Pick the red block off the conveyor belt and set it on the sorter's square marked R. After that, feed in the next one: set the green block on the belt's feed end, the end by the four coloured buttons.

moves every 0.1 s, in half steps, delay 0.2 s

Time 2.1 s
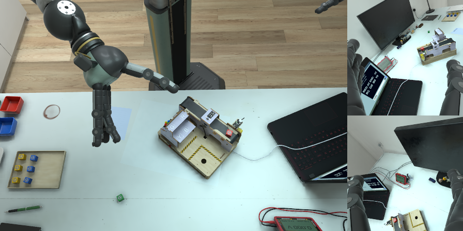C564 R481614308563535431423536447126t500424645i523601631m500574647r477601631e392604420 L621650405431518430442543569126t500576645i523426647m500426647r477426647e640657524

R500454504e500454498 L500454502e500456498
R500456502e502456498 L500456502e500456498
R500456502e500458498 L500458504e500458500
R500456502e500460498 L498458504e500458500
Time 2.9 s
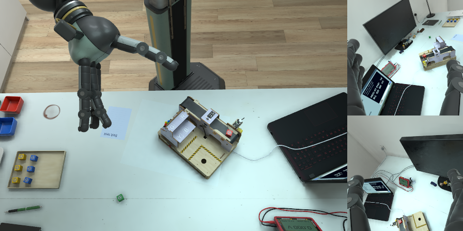C564 R481596308563535431423536447126t500424645i523601631m500574647r477601631e392586420 L620631405431518430442543569126t500576645i523426647m500426647r477426647e640638524

R500456504e500456498 L498458502e500458498
R500464502e500458498 L498464502e500460500
R498476502e500470498 L500476504e498470500
Re500486498 L500488504e500484500
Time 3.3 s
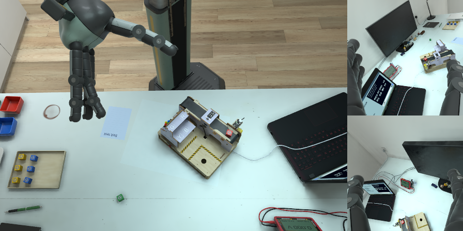C564 R481586308563535431423536447126t500424645i523601631m500574647r477601631e392576420 L620622405431518430442543569126t500576645i523426647m500426647r477426647e640629524

hold
hold
hold
R500496504
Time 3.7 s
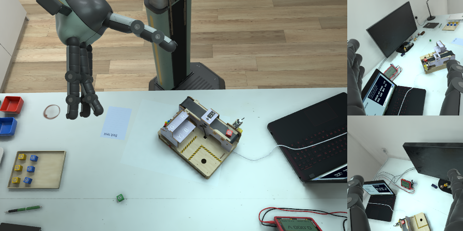C564 R481585308563535431423536447126t500424645i523601630m500574647r477601630e392572420 L620621405431518430442543569126t500576645i523426647m500426647r477426647e640625524

Rt500501500i500501499r500501499
R505506508505504494500t500504500m500496500
R509520511517512487500t500507500m500493500
R517536517528520478500t500509500i500502498m500490500r500502498
R526550520538526469500t500511500m500490500
R532564521543532464500t500509500m500490500
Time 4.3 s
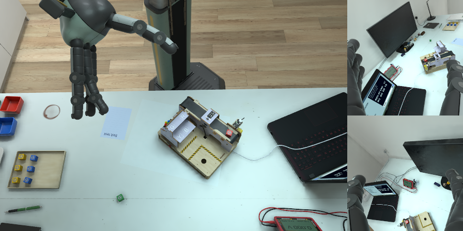C564 R482587309562536431423542452123t500429645i523600631m500569647r477600631e392573420 L620620406431518430442543569126t500576645i523426647m500426647r477426647e640625525

R536574523547536462500t500508499m500490499
R540580523547538460500t500506499m500489499
R540584519547542458500t500506500m500489500
R542588519545544458500t500507500m500489500e517516436
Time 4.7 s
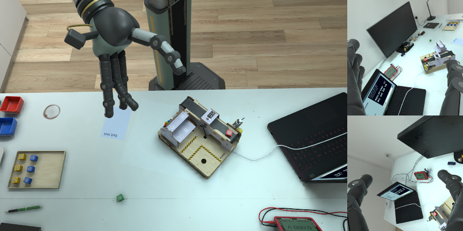C564 R489603313556544429433574493097t500441645i523600631m500555647r477600631e393574414 L620620406431518430442543569126t500576645i523426647m500426647r477426647e640625524

R544590516543544460500t500508500m500489500
R546592516541546462500t500509500m500489500
R546594516541548462500t500509500m500489500
R546594516539548463500t500509500m500495500
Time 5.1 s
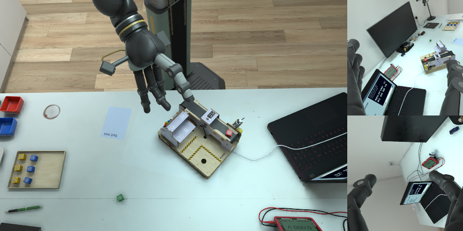C564 R498620316549550429459585532079t500447645i523600631m500543646r477600631e396577404 L620620406431518430442543569126t500576645i523426647m500426647r477426647e640625524

R545594514537550465500t500509500m500495500
R545594514533552465500t500508499
R548596516533554465500t500509499m500497500
R546596516531554467500t500501500m500497500
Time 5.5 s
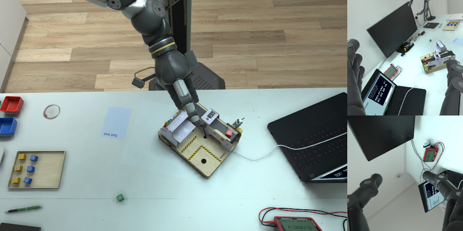C564 R507641318539559429500576565061t500456645i523600631m500534646r477600631e405581384 L620620405431518430442543569126t500576645i523426647m500426647r477426647e640625525

R546594516528556470500t500509499i500501499m500484497r500501499
R546594518526558470500t500502500i500503498m500499500r500502498
R546590520524558470500t500504500m500503500
R544588522522560472500r500504496e624570445
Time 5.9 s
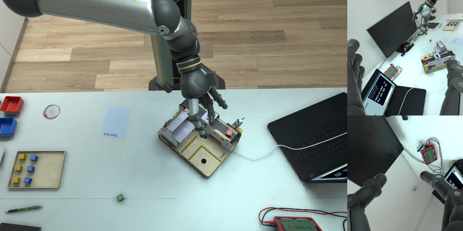C564 R519665322525569432550551570043t500464645i523600632m500525645r477600632e430598361 L620620405431518430442543569126t500576645i523426647m500426647r477426647e640625525

R544586524522560472500e627558461
R544582526518562474500e630542465
R541580531516562477500r500503498e640510470
R539574533514564479500e648482476
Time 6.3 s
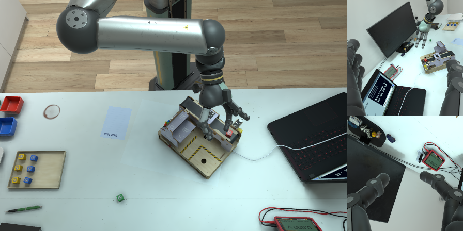C564 R528683325513575435581529551047t500466645i523602629m500531646r477600632e449609354 L621620405431518430442543569126t500576645i523426647m500426647r477426647e640625525

R535566531510564481500r500503497e642480488
R531560538509564483500e637488503
R530556544507564483500r500501499e626496514
R526546544505558486500e608500521
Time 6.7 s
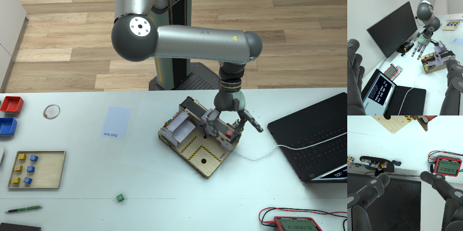C564 R537701333495581442599510504047t500466645i523603629m500531646r477602630e486608350 L621620406431518430442543569126t500576645i523426647m500426647r477426647e639625525

R520536543503552490500e588502523
R513526535501542494500e566504521
R508516527502530496500e546502516
R503508518502516496500e527498510
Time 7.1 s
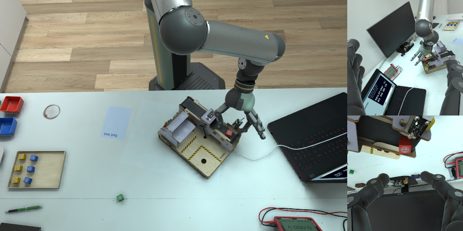C564 R542711342480584450593501464047t500466645i523603629m500531646r477603629e505608354 L621620406431518430442543569126t500576645i523426647m500426647r477426647e639625525

Re510500505
R498500502500500500500
hold
hold
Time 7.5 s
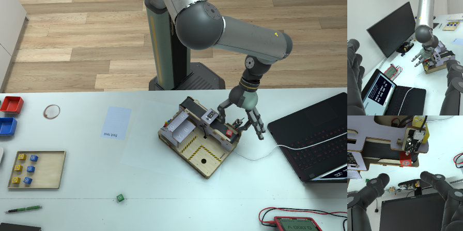C564 R543713345476585453589500455047t500466645i523603629m500531646r477603629e508608355 L621620406431518430442543569126t500576645i523426647m500426647r477426647e639625525

R498510496t500504500m500497500e506502503
R497528492500502500500t500505500m500496500e515502507
R497536490e515510509
R495532490t500505500m500496500e506512505
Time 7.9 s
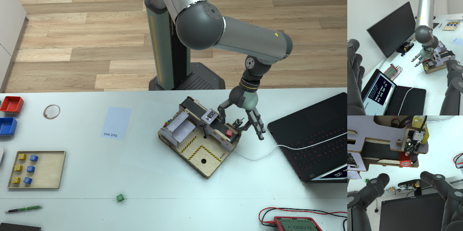C564 R543715344476585453589500455045t500468645i523603629m500530646r477603629e510608356 L621620406431518430442543569126t500576645i523426647m500426647r477426647e639625525

R494524495t500505500m500496500
R494518497t500505500m500496500
R496510498t500505500m500496500
R498504498t500504500m500496500
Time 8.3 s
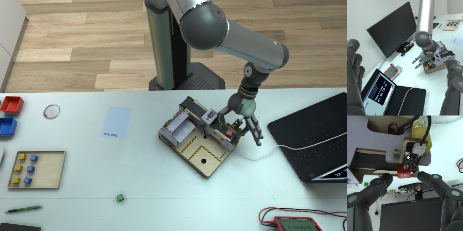C564 R543722342475585453589500454034t500473645i523603629m500525646r477603629e511611357 L621620406431518430442543569126t500576645i523426647m500426647r477426647e639625525

R498502500t500504500
Rt500504500m500496500
Rt500504500
Rt500504500m500496500
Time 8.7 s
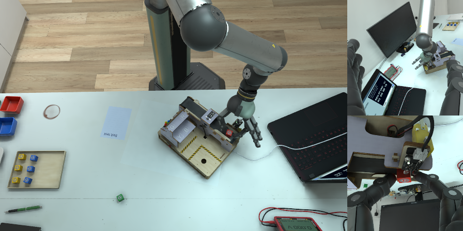C564 R543723342475585453589500454026t500477645i523603629m500521646r477603629e511611357 L621620406431518430442543569126t500576645i523426647m500426647r477426647e639625525

Rt500504500m500496500
Rt500504500
Rt500501500m500499500
Rt500503499i500498502m500495498r500498502
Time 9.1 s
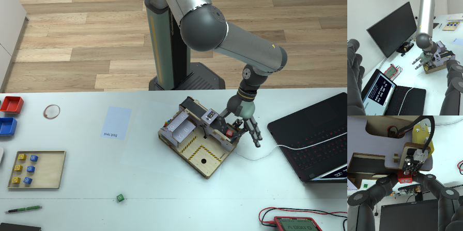C564 R543723342475585453589500454019t500481645i523603629m500518646r477603629e511612357 L621620406431518430442543569126t500576645i523426647m500426647r477426647e639625525

Rt500506497i500494505m500490496r500494505
R496498500t500507497m500488495
Ri500494505r500494505
Rt500507498i500494505m500488496r500494505
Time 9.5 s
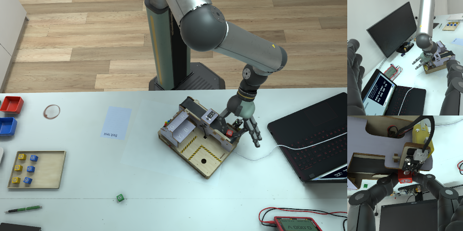C564 R543723342475585453589500454016t500483644i523599632m500517646r477599632e511611357 L621620406431518430442543569126t500576645i523426647m500426647r477426647e639625525

Ri500493505r500494505
Ri500493505r500493505
Ri500493504
R498494502i500493504
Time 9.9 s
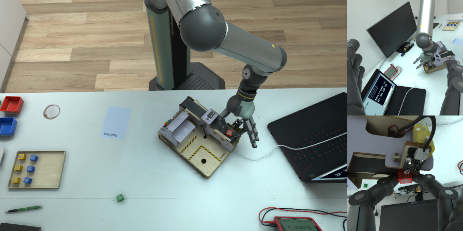C564 R542723342475585453589500454015t500483644i523592638m500516646r477593637e511611357 L621620406431518430442543569126t500576645i523426647m500426647r477426647e639625525

R498486502i500494503r500497502
R498470502i500494503r500497502
R496460502502498498500i500495503
R492470503505486494500i500495502
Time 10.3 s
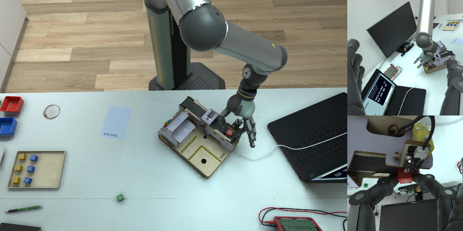C564 R542722342476585453589500454015t500483645i523585642m500516646r477588640e510611357 L621620406431518430442543569126t500576645i523426647m500426647r477426647e639625525

R482484501507474489500
R474488502507468489500
R466488503507466489500
R460486505505464490500e392484477
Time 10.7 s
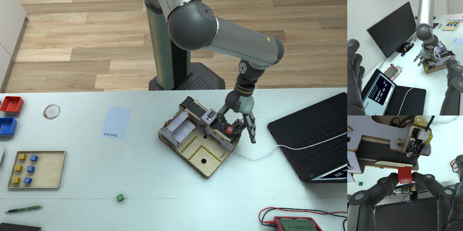C564 R541716343484587454593497463015t500483645i523579645m500516646r477586642e502605352 L621620406431518430442543569126t500576645i523426647m500426647r477426647e639625525

R456484508503464490500e382490486
R453484510503462492500e375488494
R449482512501462494500e364492503
R443482515500462494500e355496518
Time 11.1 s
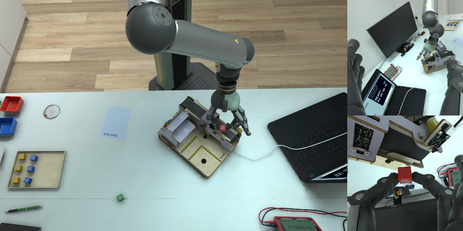C564 R533713344505589455599491492015t500483645i523578645m500516646r477586642e474601348 L621620406431518430442543569126t500576645i523426647m500426647r477426647e639625525

R441482517498462496500e358498532
R439484519498462498500e361498544
R441484519496462498500e372496555
R440486523494460500500
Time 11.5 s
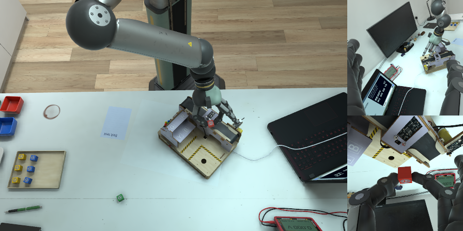C564 R521709346520589458597488520015t500483645i523578645m500516646r477586642e443600354 L620620406431518430442543569126t500576645i523426647m500426647r477426647e639625525

R440486527492460501500
R444488529490462503500
R446492529488464505500
R454496528490468505500
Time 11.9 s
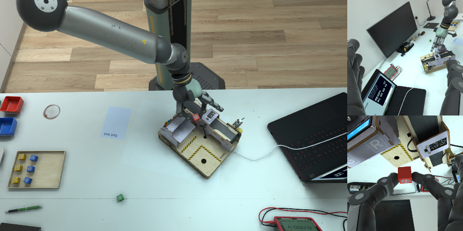C564 R508706351531587461588490547015t500483645i523578645m500516646r477586642e421597368 L620620406431518430442543569126t500576645i523426647m500426647r477426647e640625525

R464498523490472505500
R474498520492478505500e481488518
R481498514494486502500e491488507
hold
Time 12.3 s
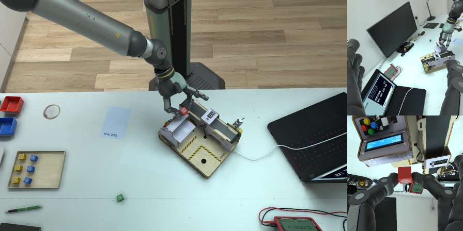C564 R500705356535585462577497564015t500483645i523578645m500516646r477586642e413595375 L620620406431518430442543569126t500576645i523426647m500426647r477426647e640625525

hold
R500498502
hold
R500502502
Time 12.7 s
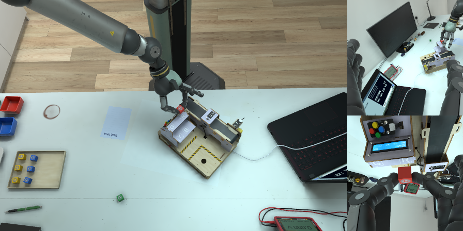C564 R498705357537585462572500569015t500483645i523578645m500516646r477586642e412593376 L620620405431518430442543569126t500576645i523426647m500426647r477426647e640625525

R504514498
R508524495
R510528495
R508524495
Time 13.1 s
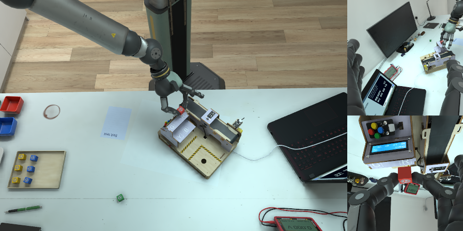C564 R499708357537585462572500569015t500483645i523578645m500516646r477586642e414595373 L620620406431518430442543569126t500576645i523426647m500426647r477426647e640625525

R502516498
R500508500
hold
hold
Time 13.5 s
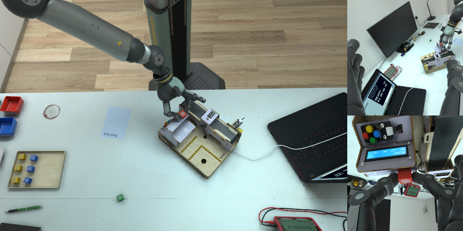C564 R500712355537585462573500569015t500483645i523578645m500516646r477586642e417597371 L621620405431518430442543569126t500576645i523426647m500426647r477426647e640625525

hold
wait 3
R500498504
hold
hold
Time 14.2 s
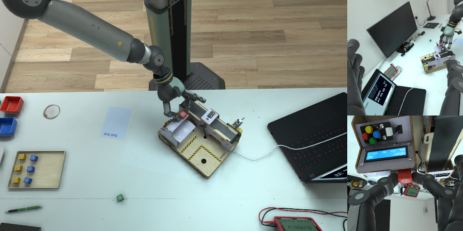C564 R500712355537585462573500569015t500483645i523578645m500516646r477586642e417597371 L620620406431518430442543569126t500576645i523426647m500426647r477426647e640625525

Rm500490497
R500500502t500503499m500496499
R498502502t500499500m500500499
R498502502m500500499
Rt500499500m500501500
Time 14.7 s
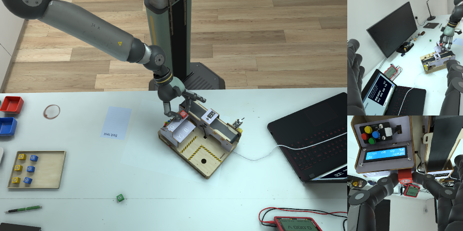C564 R500713356537585462573500569016t500483645i523578645m500516646r477586642e417597370 L620620406431518430442543569126t500576645i523426647m500426647r477426647e640625525

Rt500499500
Rt500498500m500502500
Rt500493500i500504498m500506500r500503498
Rt500492500i500514492m500508500r500509494
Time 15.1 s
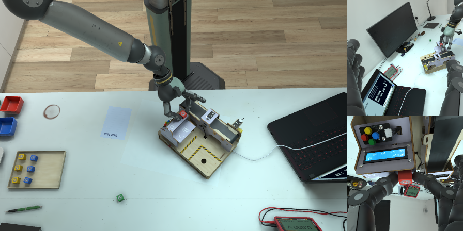C564 R500713356537585462573500569019t500481645i523578645m500518646r477586642e418597370 L620620406431518430442543569126t500576645i523426647m500426647r477426647e640625525

Rt500493500i500517491m500506501r500509494
Ri500514492r500508494
Ri500511492r500506496
R498484502t500496500m500503500
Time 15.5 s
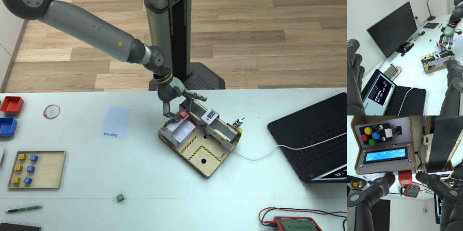C564 R500713356537585462573500569034t500474645i523593637m500525646r477594637e418597370 L620620406431518430442543569126t500576645i523426647m500426647r477426647e640625525

R496466504t500494500m500506500r500504496
R488456503495488506500i500504496r500506495
R476458498487472513500
R467466491481460518500
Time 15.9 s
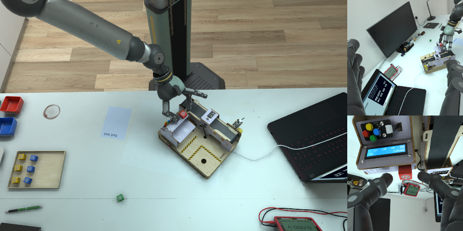C564 R500709356536585462572500570042t500470645i523598633m500529647r477598633e414594374 L620620405431518430442543569126t500576645i523426647m500426647r477426647e640625525

R461474485480452522500
R454484476476450524500
R451492470476450524500e477484532
R449502464476450526500e482490526
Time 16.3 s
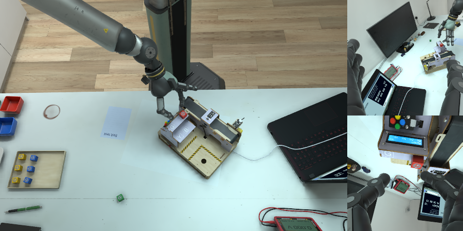C564 R494702354536585461550517585047t500467645i523598633m500532647r477603629e408589380 L620620406431518430442543569126t500576645i523426647m500426647r477426647e640625525

R449508462476450526500
R446514456476450526500
R446520452476450526500
R446528450476450526500
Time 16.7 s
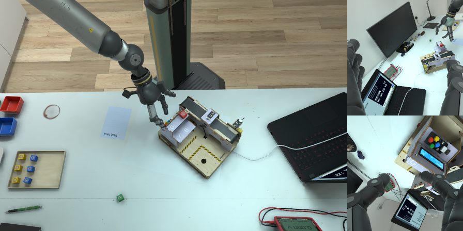C564 R481703345535584459505542591047t500467645i523598633m500532647r477603629e404585386 L620620406431518430442543569126t500576645i523426647m500426647r477426647e640625525

R448532448476450526500
R445536444476450526500
R445540442476450526500
R445544442474452528500
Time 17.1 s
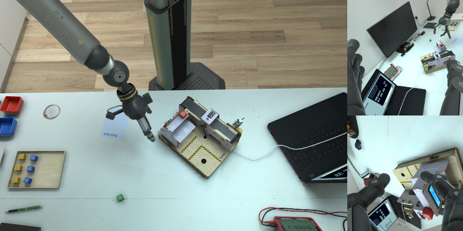C564 R471708334534584457469553579047t500467645i523598633m500532647r477603629e405586384 L620620405431518430442543569126t500576645i523426647m500426647r477426647e640625525

R447546442474452530500
R451548442476452530500
R451548444476454528500
R453548446474454530500
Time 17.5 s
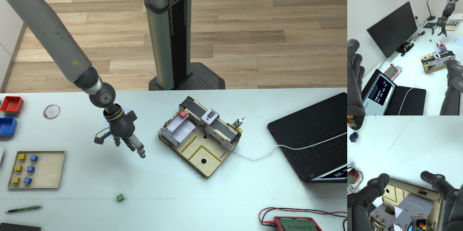C564 R460718321533582454433555550047t500467645i523598633m500532647r477603629e410590378 L620620405431518430442543569126t500576645i523426647m500426647r477426647e640625525

R455548446474454530500
R462546449476454530500
R464544453477454532500
R468542458475456534500
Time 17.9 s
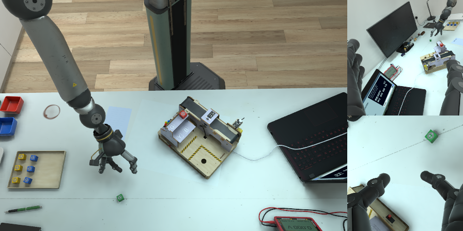C564 R449731307532581450409541508047t500467645i523598633m500532647r477603629e420603369 L620620405431518430442543569126t500576645i523426647m500426647r477426647e640625525

R471538464475458534500
R477530470476460530500
R484524477480464528500
R491514487484474523500
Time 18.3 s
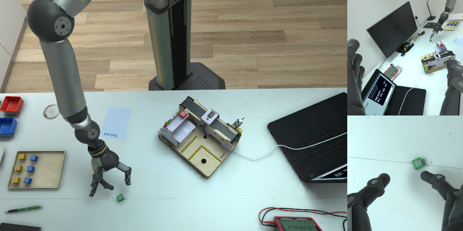C564 R442740297530579446406516471047t500467645i523598633m500532647r477603629e428615366 L620620405431518430442543569126t500576645i523426647m500426647r477426647e640625525

R494508495487482517500
R496502498493490509500
hold
hold
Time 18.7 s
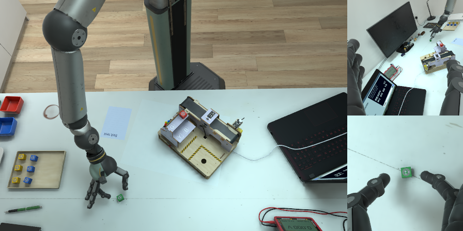C564 R440744294528577443412498453047t500467645i523598633m500532647r477603629e431619366 L620620405431518430442543569126t500576645i523426647m500426647r477426647e640625525

R502514498500500500500t500501500i500505496m500499500
R503528492500498500500t500504500m500496500
R505534494t500505500m500495500
R503528494t500505500m500495500
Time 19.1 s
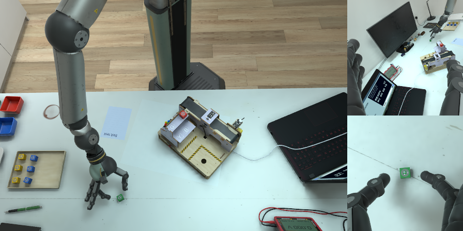C564 R440745294528577443412497452047t500467645i523598633m500532647r477603629e432621366 L620620406431518430442543569126t500576645i523426647m500426647r477426647e640625525

R504520496t500505500m500495500
R502512498t500505500m500495500
R502504498t500505500m500495500
R502502500t500505500m500495500
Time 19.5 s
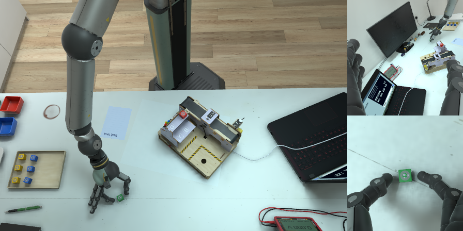C564 R441752292529577443412497452035t500473645i523602630m500525647r477603629e437632368 L620620405431518430442543569126t500576645i523426647m500426647r477426647e640625525

R500500500t500505500m500495500
Rt500505500m500495500
Rt500505500m500495500
Rt500505500m500495500
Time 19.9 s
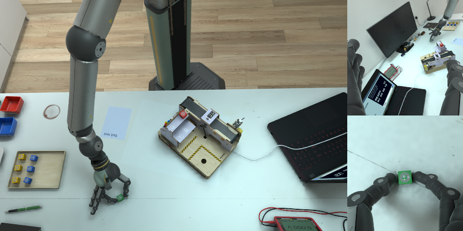C564 R441753291529577443412497452023t500479645i523602630m500519647r477603629e438633369 L620620405431518430442543569126t500576645i523426647m500426647r477426647e640625525

Rt500505500m500495500
Rt500502499m500496498
Rt500505498i500499501m500491496r500498502
R500494502t500508497i500495504m500486494r500494505
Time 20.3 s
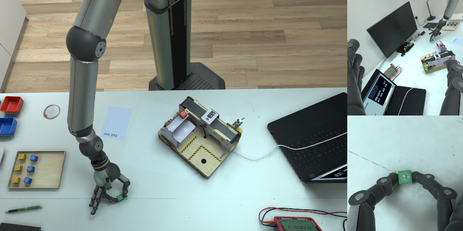C564 R441753291529577443412497452017t500482645i523602630m500517647r477603629e438633369 L620620405431518430442543569126t500576645i523426647m500426647r477426647e640625525

R500488502t500508497i500492506m500487495r500492506
R498472504t500509497i500493505m500487495r500493506
R500456504500502502500i500493505r500494505
R519454490503512508500i500493504r500493504
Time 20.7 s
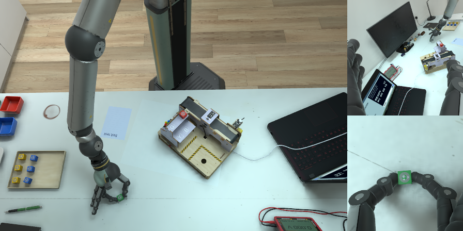C564 R441752291529577443412497452015t500482645i523597634m500515646r477597634e437632368 L620620405431518430442543569126t500576645i523426647m500426647r477426647e640625525

R542458478505522514500i500493504
R569450484507528515500i500493504r500497502
R585440503507532515500i500493504
R590438525505530512500i500493504
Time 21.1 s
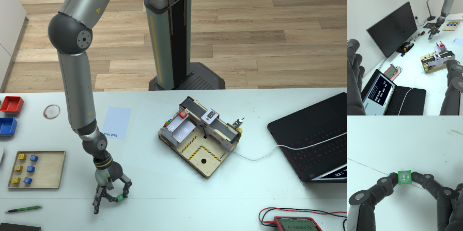C564 R447742288517580442408492462015t500483645i523587640m500515646r477586642e433613362 L620620405431518430442543569126t500576645i523426647m500426647r477426647e640625525

R592438539505528510500i500493503
R586442549505526510500
R585444555503526508500
R583448559500524506500
